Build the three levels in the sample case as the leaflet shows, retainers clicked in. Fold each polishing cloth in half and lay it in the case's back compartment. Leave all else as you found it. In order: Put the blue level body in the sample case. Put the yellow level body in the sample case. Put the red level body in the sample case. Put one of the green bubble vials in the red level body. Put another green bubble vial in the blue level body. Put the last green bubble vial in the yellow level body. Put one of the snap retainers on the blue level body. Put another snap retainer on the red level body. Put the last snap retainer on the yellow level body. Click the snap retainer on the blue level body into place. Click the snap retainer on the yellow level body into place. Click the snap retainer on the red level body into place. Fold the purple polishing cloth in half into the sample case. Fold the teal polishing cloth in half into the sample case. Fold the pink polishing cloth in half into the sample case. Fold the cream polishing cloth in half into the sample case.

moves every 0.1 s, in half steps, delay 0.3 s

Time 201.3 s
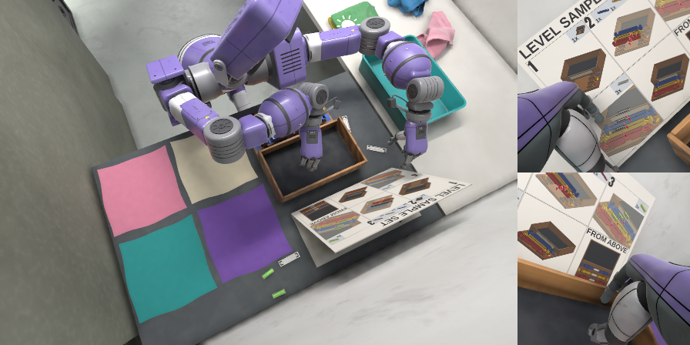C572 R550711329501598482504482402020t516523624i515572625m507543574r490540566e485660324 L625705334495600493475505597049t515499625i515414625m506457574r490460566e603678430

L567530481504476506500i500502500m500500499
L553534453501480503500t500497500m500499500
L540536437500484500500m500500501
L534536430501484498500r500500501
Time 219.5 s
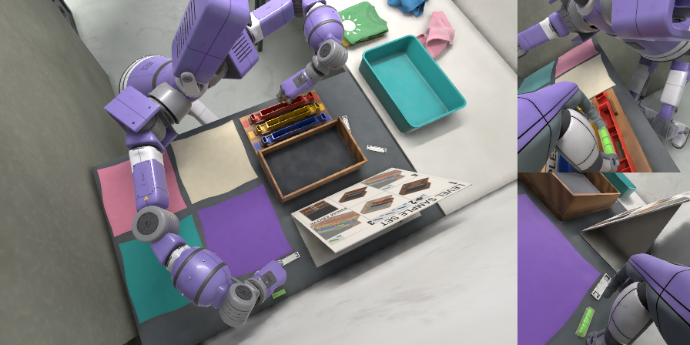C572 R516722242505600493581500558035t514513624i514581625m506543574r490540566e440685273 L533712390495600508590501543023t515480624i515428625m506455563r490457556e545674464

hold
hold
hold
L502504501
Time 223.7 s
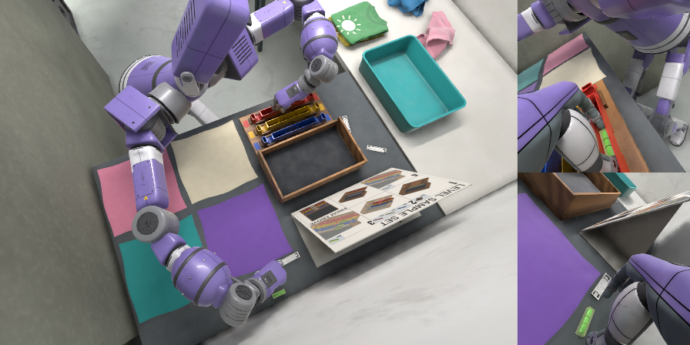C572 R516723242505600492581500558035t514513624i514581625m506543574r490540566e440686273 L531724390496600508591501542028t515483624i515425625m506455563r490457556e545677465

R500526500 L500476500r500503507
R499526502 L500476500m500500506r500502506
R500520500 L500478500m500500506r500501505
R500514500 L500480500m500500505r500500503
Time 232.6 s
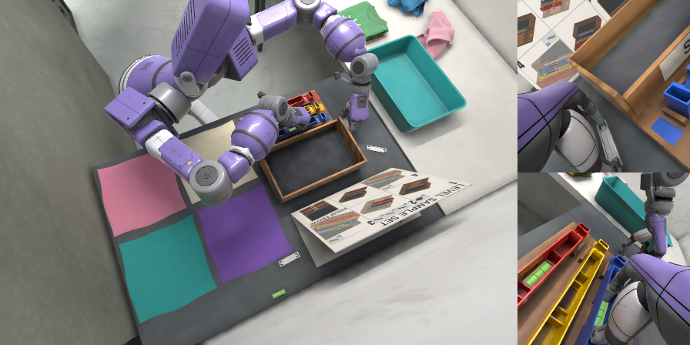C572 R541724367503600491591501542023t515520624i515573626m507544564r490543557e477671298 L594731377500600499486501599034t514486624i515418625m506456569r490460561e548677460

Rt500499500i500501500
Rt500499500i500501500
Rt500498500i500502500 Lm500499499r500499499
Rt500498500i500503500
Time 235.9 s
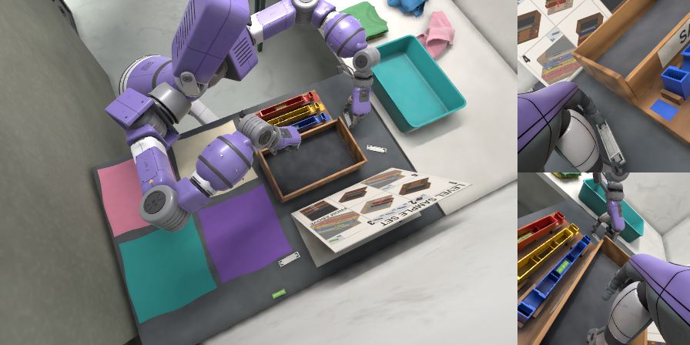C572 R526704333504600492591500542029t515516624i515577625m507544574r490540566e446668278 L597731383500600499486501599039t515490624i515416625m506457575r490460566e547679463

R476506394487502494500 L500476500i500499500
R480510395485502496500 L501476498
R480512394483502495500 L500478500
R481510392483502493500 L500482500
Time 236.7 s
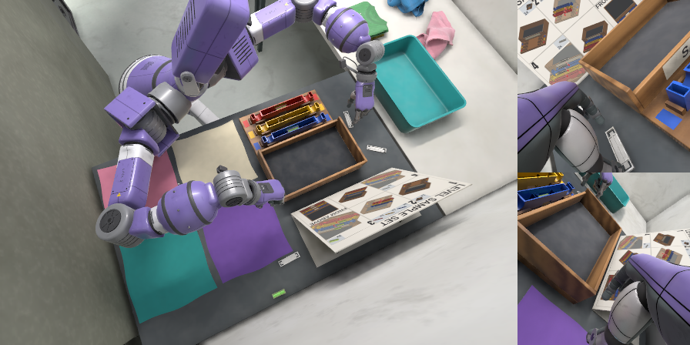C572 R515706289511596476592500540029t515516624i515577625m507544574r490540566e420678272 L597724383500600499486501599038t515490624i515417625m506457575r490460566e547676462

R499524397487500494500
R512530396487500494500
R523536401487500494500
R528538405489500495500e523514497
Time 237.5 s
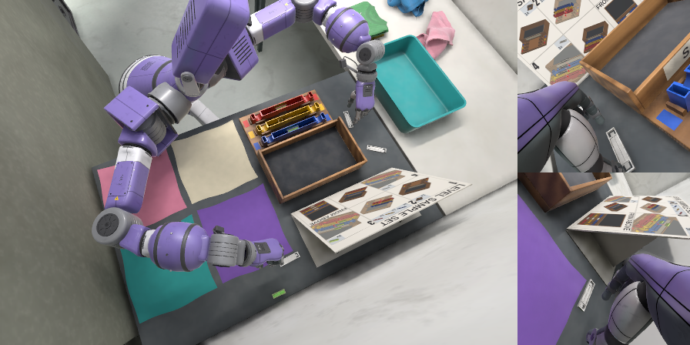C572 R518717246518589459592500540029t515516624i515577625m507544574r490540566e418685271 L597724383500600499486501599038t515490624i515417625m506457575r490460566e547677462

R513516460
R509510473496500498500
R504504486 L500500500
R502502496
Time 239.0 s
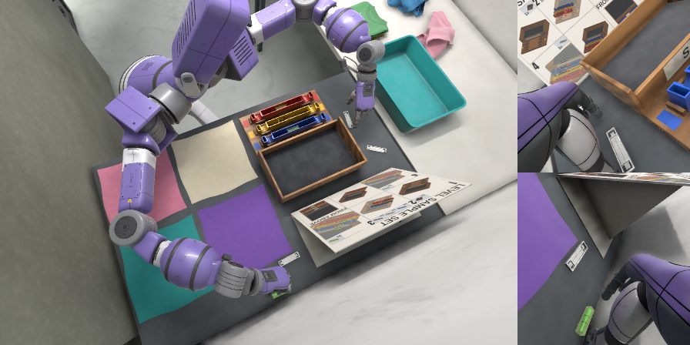C572 R522723231520587454592500539029t515516624i515577625m507544574r490540566e425688271 L597724383500600499486501599066t515508624i515397625m506457575r490460566e547677462

Rt500497500i500503500 L500500500500494500500t500493502i500503501
Rt500496500i500504500 L499500502500486500500t500487502i500508502
R501504498i500504500 L501500503500478500500t500485500i500511501
R502508496 L498500504500472500500t500489498i500512500
R502512494 L498500504500466500500t500492493i500511494
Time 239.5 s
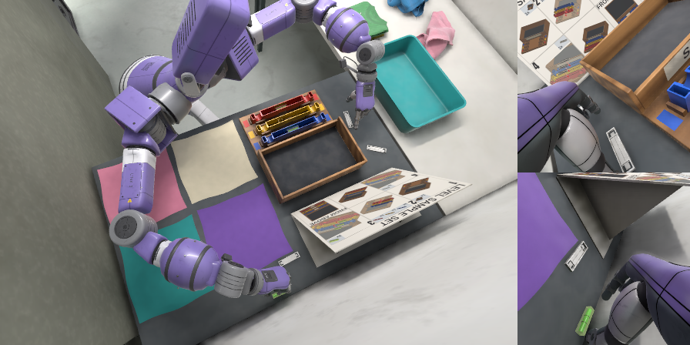C572 R522723231520587454592500539031t515515624i515578625m507544574r490540566e425688271 L597723383500600499483501599068t515509624i515396624m506457575r490460566e546677463

R503514493 L500502504500464500500t500491487i500512487
R503516493 L500502504500462500500t501489484i501512483
R503518493 L498502504500462500500t501490488i501510488
R504520491 L498500504500462500500t501488493i501510494
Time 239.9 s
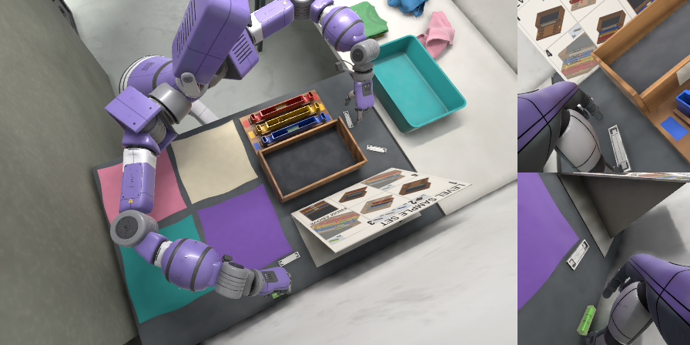C572 R523725231520587454592500539035t515513624i515581625m507544574r490540566e426689271 L597724384500600499463501593044t515494621i515413623m506457575r490460566e544676466

R504520491 L500500504500460500500t500497500i500499501
R505518493 L500502504500460500500t500496499i500504499m500500498r500500498
R502514494 L498500504500462500500i501504500m500500499r500499500
R502510496 L498502504500462500500t501497499i501506499r500499500
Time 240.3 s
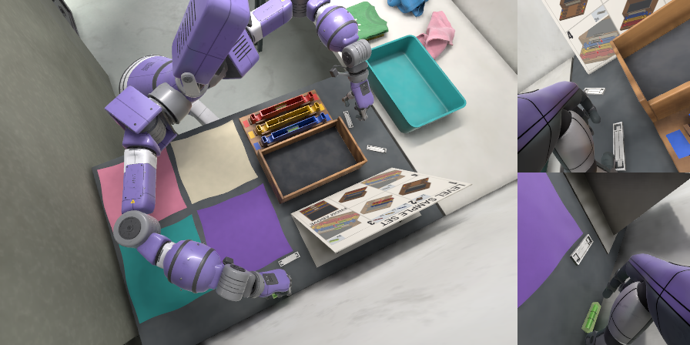C572 R523729229520587454592500539035t515513624i515581625m507544574r490540566e427691271 L597724385500600499439501580023t516480607i516427608m506457575r490460566e543675468

R501506498 L500502504500462500500m500500501r500500501
R501504498 L499502506500460500500e506498492
L498502504500462500500t500499500i500503499m500499500r500500499
L498506504499462502500i500501500r500501500
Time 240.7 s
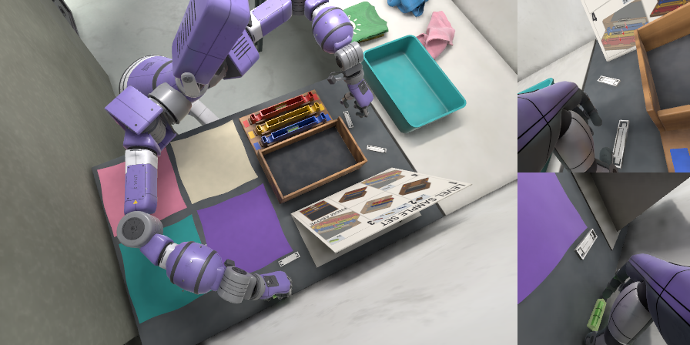C572 R524731228520587454592500539035t515513624i515581625m507544574r490540566e428692271 L597724386501600499420501560019t517478606i517430608m506457574r490459566e542674468

L498510504500460500500i500501500r501500500
L498510504502460501500t500499500i500499500m500500501r500500501
L497512503502462501500
L497512503500462500500
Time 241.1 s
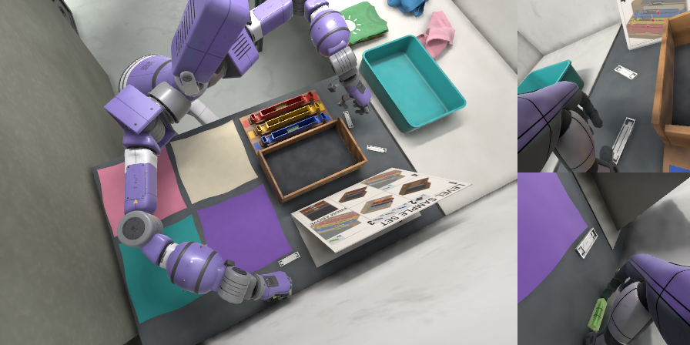C572 R524732228520587454592500539035t515513624i515581625m507544574r490540566e428691271 L596725387500600499407501536017t517476606i517432608m506456574r490460566e544673466

L498510504500462500500
L498510504500464500500
L498510504500466500500
L498510504500472500500
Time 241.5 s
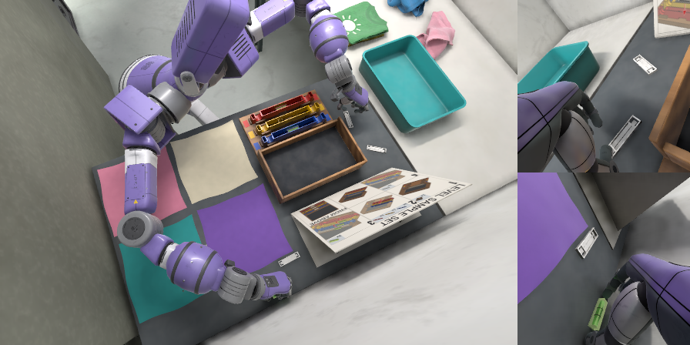C572 R524732228520587454592500539035t515513624i515581625m507544574r490540566e428691271 L596727388501600500400501508017t517475606i517431608m506456575r490460567e546670461

L499508502502476501500
L499504502502484501500
L499502502499490502500
L500502500
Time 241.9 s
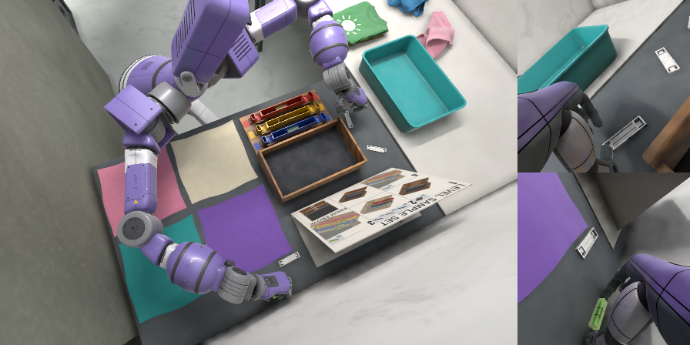C572 R524732228520587454592500539035t515513624i515581625m507544574r490540566e428691271 L596729389501600500401501486017t517475606i517431608m506456575r490460567e547668456

L500502500500498500500
hold
hold
Rt500504500i500497500 L500502500
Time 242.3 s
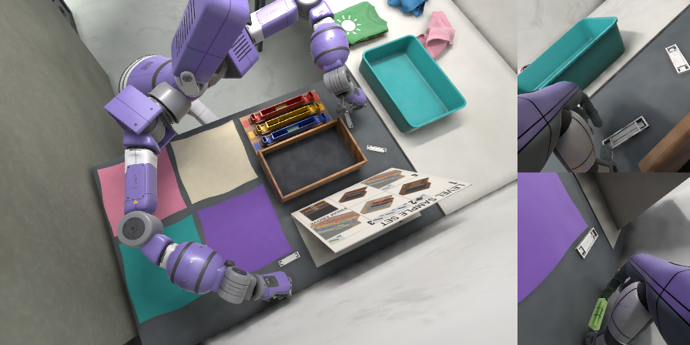C572 R524732228520587454592500539035t515513624i515581625m507544574r490540566e428691271 L596730389500600499402500479017t517475606i517431608m506456575r490460567e548667455

Rt500506500i500495500 L499504502
Ri500495500 L499508502
Rt500504500i500495500 L501510503501500498500
Rt500504500i500496500 L501514503
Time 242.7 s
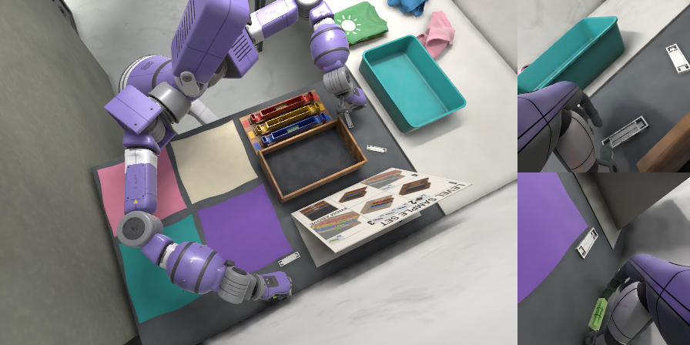C572 R524732228520587454592500539031t515515624i515579625m507544574r490540566e428691271 L595730389500600500402500479017t517475606i517431608m506456575r490460567e548667455

Ri500496500 L499514502
Rt499500500i500499500 L499514502
Rt500503500i500497500r500500499 L500514500
Rt501508499i501493499m500500497r500500497 L500514500
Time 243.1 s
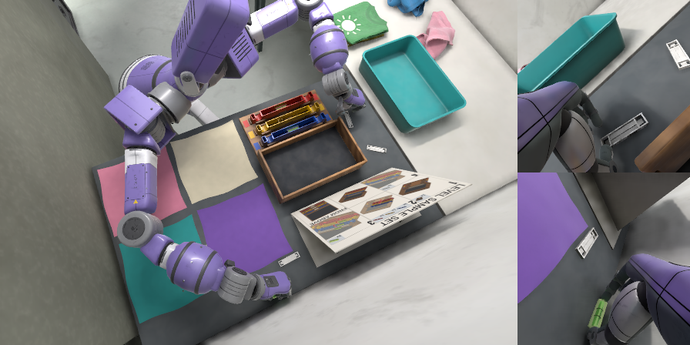C572 R524732228520587454592500539025t515519625i515574625m507544574r490540566e428691271 L596733389501600500402501479017t517475606i517431608m506456575r490460567e548668455

Rt501512498i501489498 L500512500
Rm500500497r500500497 L500508500
Rt501512498i501488498m500500497r500500497 L500504500
Rm500500497r500500497
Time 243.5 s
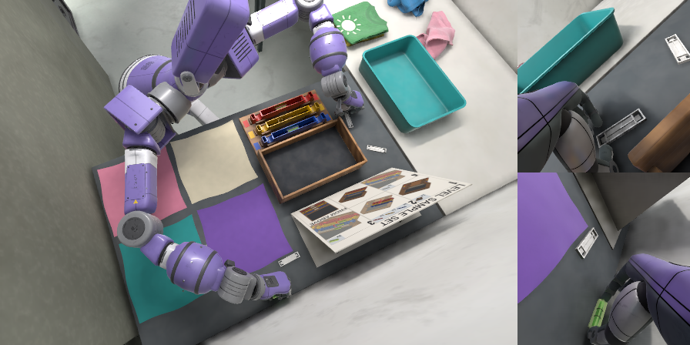C572 R524732228520587454592500539023t515520624i515573625m507544572r490540564e428691271 L596736389501600500402501479017t517475606i517431608m506456575r490460567e549669455

Rm500500497r500500497
Rm500500497r500500497
hold
Rt501511498i501489498m500500497r500501497 Lt500497500i500503500
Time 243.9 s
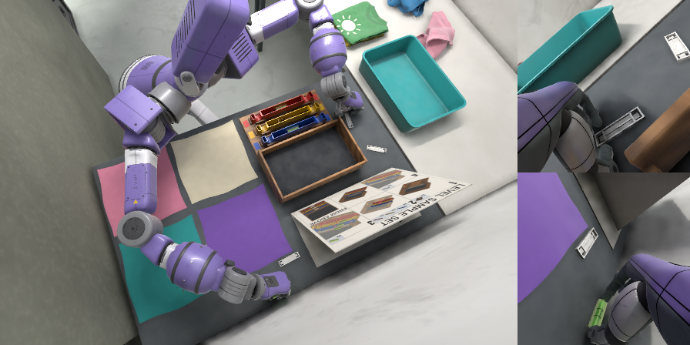C572 R524732228520587454592500539023t515521624i515573625m507544569r490540561e428691271 L596736389501600500402501479017t517475606i517431608m506456575r490460567e549669454

R498500504t501510498i501490498m500500497 Lt501495500i501505500
R496500509t501509498i501491498 L500502500
R494500515m500501498r500501499 Li500505500
R492500518t500508499i501492499 Lt500498500i500505500
R491500522r500502499 Li500505500
R490500524 Lt500498500i501505500
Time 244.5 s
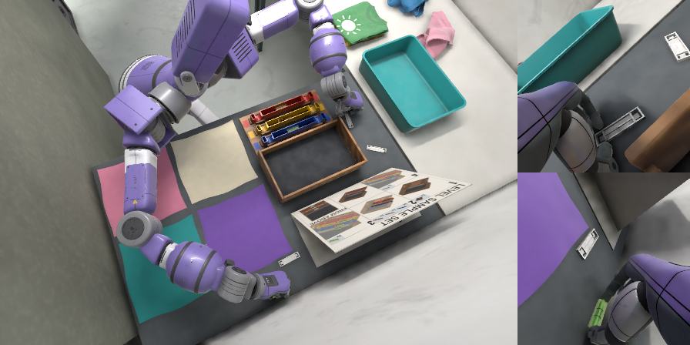C572 R523732228520587454592500539023t515520624i515573625m507544564r490541557e427691271 L596736389501600500402501479011t518471606i518435608m506456575r490460567e549669454

R489500526r500501500 Lt500499500i500501500
R490500524 Lt500499499i500502499m500500499r500500499
R491500522 Lt500497498i500503498m500500497r500500497
R491500520i501493499m500500501
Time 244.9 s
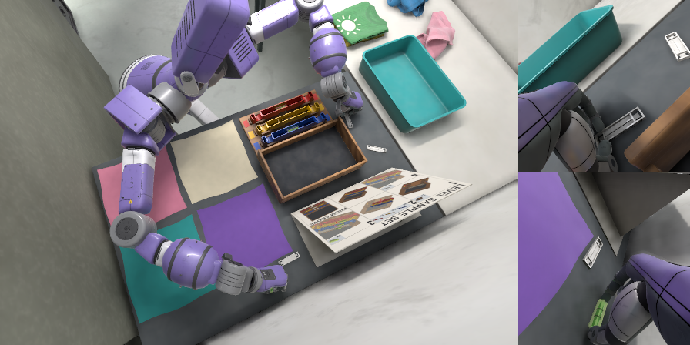C572 R521732233520586454592500539024t515520624i515573625m507545563r490543556e422691271 L596736389501600500402501479006t518469607i518440608m506456575r490460567e549669454

R492500514r500499501 Lt500496498i501505498m500500497r500500497
R496500509 Lt500497499m500500497r500500497
R498500506 Lm500500497
Lm500500497r500500497
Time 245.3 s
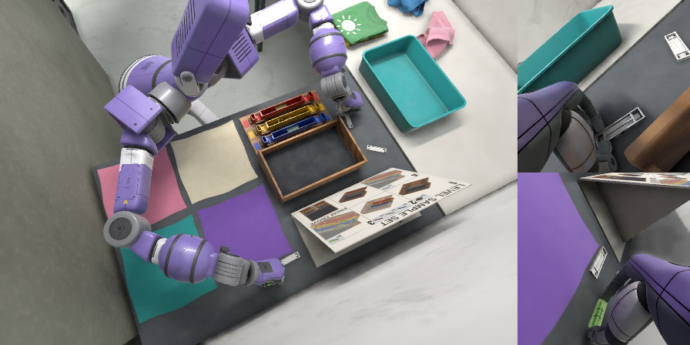C572 R519732238520586454592500539024t515520624i515573625m507545564r490543556e419691271 L596736389501600500402501479006t518468606i518439608m506456572r490460564e549669454

hold
Lm500500497r500499497
hold
hold
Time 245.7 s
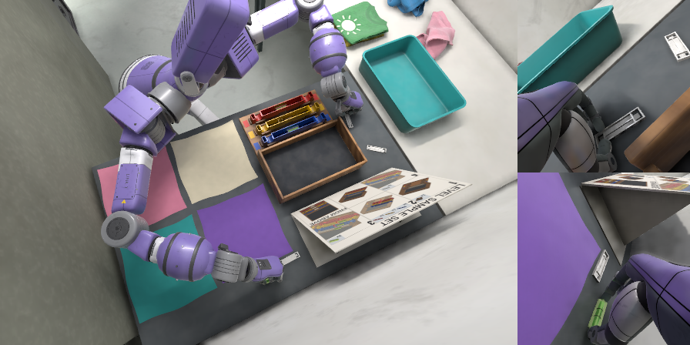C572 R519732239520586454592500539024t515520624i515573625m507545564r490542557e418691271 L596736389501600500402501479005t518468606i518440608m506456568r490460561e549669454

Rt500504499i500496499 L500494500m500499498r500499499
Rt500501500i500499500 L500486500
Rt500499500i500501500 L500480500
Rt500498500i500502500 L500480500
R501500498506500502500t500498500i500502500 L500480500
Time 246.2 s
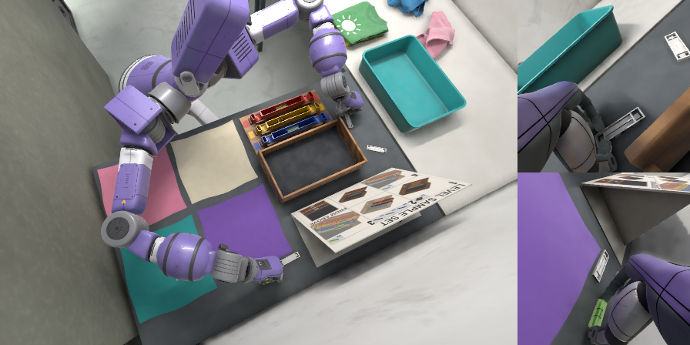C572 R519732239520587454592500539024t515520624i515573625m507545564r490542557e418691271 L596735389501600500402501479006t518468607i518440608m506455565r490458558e548669455

R502500496511500505500t500497500i500503500 L500480500
R502500496518500508500t500496500i500504500m500499504r500499503 L502480501
R502498496524500510500m500500506r500499505 L500482500
R502498494529500513500m500500506r500499505 L500488500
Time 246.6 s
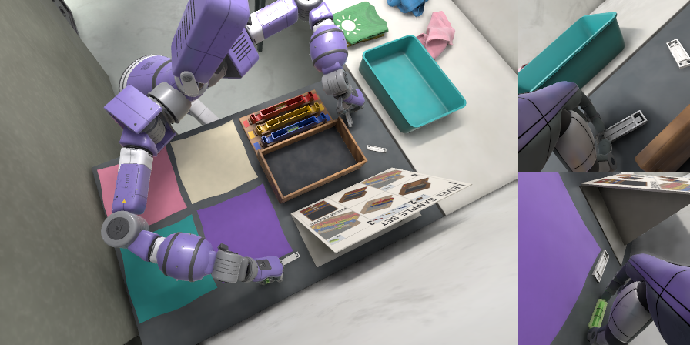C572 R519732239519588456592500539027t515518624i515575625m507545564r490542557e419691271 L595731389501600500402501479006t518468607i518440608m506455564r490458558e548668455

R505498493531500513500m500500505r500499505e553490503
R504498495529500513500m500499504r500499504
R502496494525500513500m500499503
R502498496519500511500r500500502
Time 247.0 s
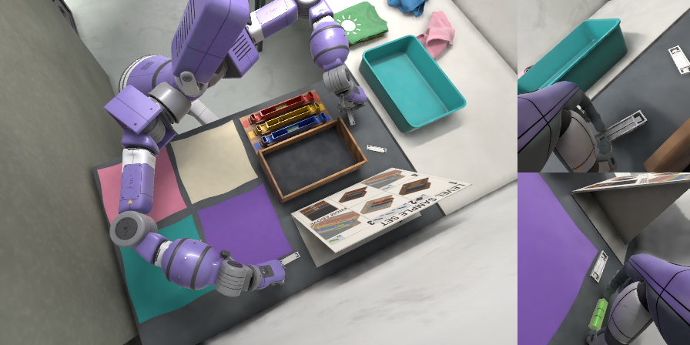C572 R519732238512595473592500540032t515514624i515579625m507545570r490541562e428690271 L595728390501600500402501479006t518468607i518440608m506455564r490458558e547667455

R502500496515500506500
R501502498507500503500m500500501
hold
hold
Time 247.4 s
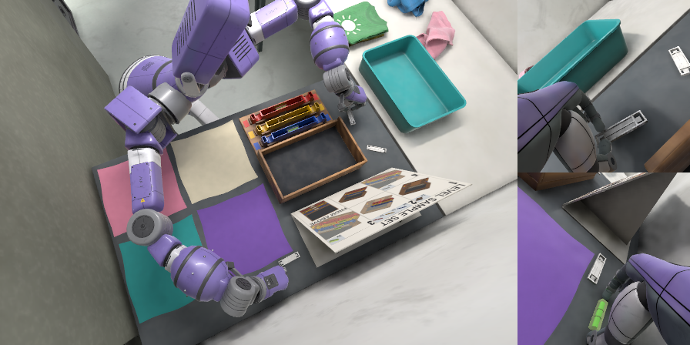C572 R519731238504599489592500540032t515514624i515579625m507544573r490540566e437689272 L596728390501600500402501479006t518468607i518440608m506455564r490458558e547667456

R500498500500500500500t500503500i500497500
Rt500505500i500495500
Ri500495500
Rt500505500i500495500
Rt500504500i500495500
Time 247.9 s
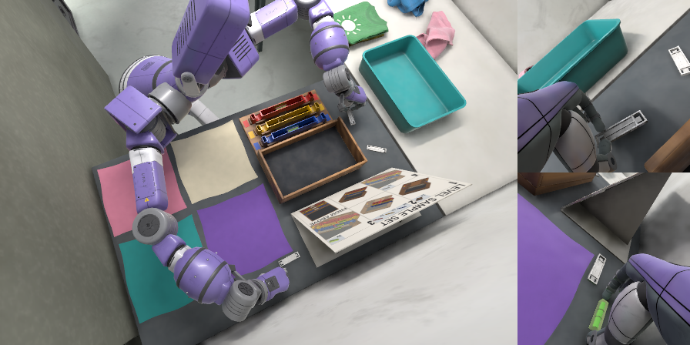C572 R519732238503600492592500540032t515515624i515579625m507544574r490540566e438689272 L596728390501600500402501479006t518468607i518440608m506455564r490458558e547667455

Rt501500500i500499500
Rt501504499i501495499m500500499r500500499
Rt501509498i501491498m500500497r500500497
Rt500512498i501489498
Rm500500497r500500497
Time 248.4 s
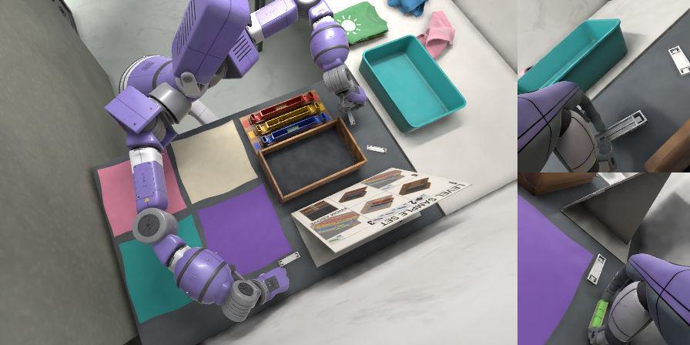C572 R519731238503600492592500540025t515519625i515574626m507544574r490540566e438689272 L596728390501600500402501479006t518468607i518440608m506455564r490458558e547667455

Rt500512498i501489498m500500497r500500497
Rm500500497
Rm500500497r500500497
R500498500
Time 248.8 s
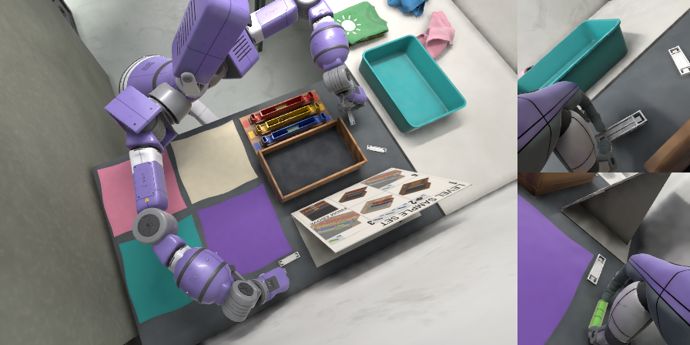C572 R519731238503600492592500540023t515520624i515572625m507544571r490540563e438689272 L596728390501600500402501479006t518468607i518440608m506455564r490458558e547667455

R499484502t501511498m500500497r500501497
R498464506
R494446524
R489440545i502488498m500500497r500501498
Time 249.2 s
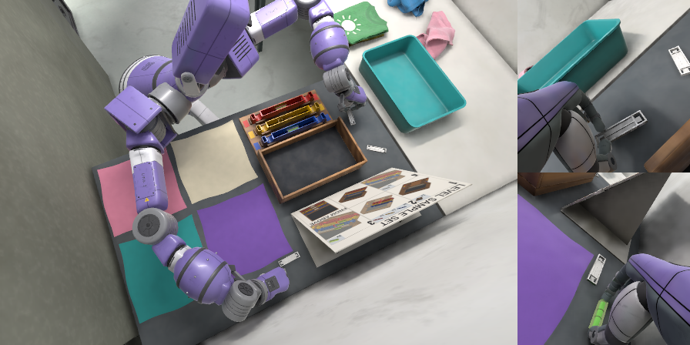C572 R519731238503600492592500540023t515520624i515572625m507544568r490540560e438689272 L596728390501600500402501479006t518468607i518440608m506455564r490458558e547667455

R483442571
R477446588e440476494
R476452596502498501500m500501499r499501499e440476498
R477452599
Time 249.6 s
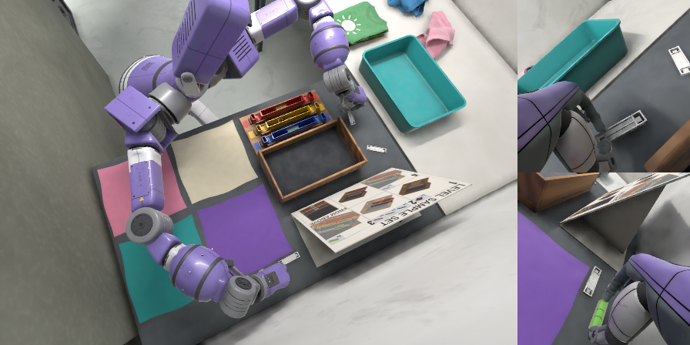C572 R518720244503600491592500540023t515520624i515572625m507544564r490542557e431685271 L596728389501600500402501479006t518468607i518440608m506455564r490458558e547667455

R479458600
R484458602
R496474605 L500500500
R507486610500498500500e507482503
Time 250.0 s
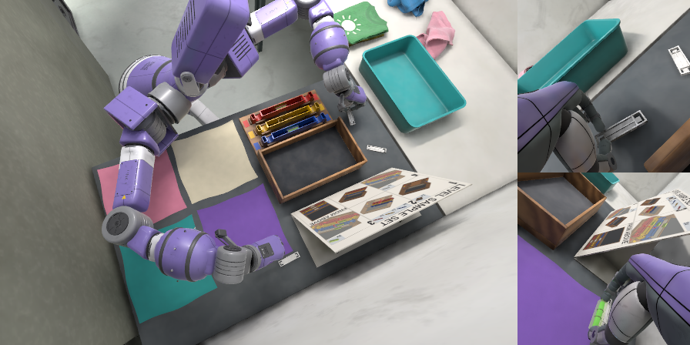C572 R514712261503600491592501540023t515520624i516572625m507545563r489543556e423681271 L596729390501600500402501479006t518468607i518440608m506455564r490458558e547667455

R517492607e518480503
R517494607e524478504
R516496609
R517496612
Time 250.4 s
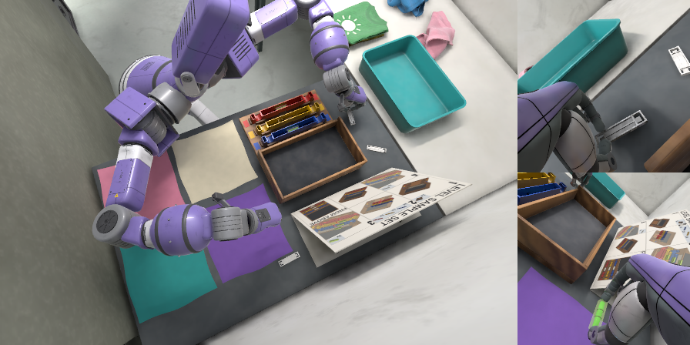C572 R513705286503600491591501541023t515520624i516572625m507545563r489543556e421677272 L596728389501600500402501479006t518468607i518440608m506455564r490458558e547667455

R517496612
R518494610e555468515
R520496606e559466519
R521500607e566466524
